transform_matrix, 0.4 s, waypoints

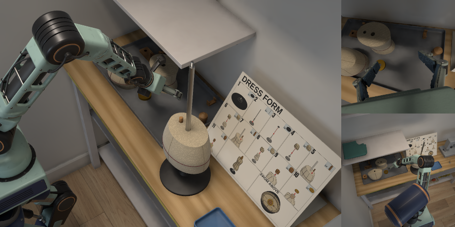R 597 43 99, 55 24 -80, 44 -90 4, 124. Base. Camera 22 -837 1168, 38 54 -75, 83 -56 1
matrix: 0.714 0.439 0.546 0.597 0.373 -0.898 0.235 0.043 0.593 0.036 -0.804 0.099; gripper: 0.124
base: 0.000 0.000 0.000

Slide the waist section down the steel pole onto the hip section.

matrix: 0.402 0.772 0.492 0.641 0.493 -0.636 0.594 0.100 0.771 0.004 -0.637 0.110
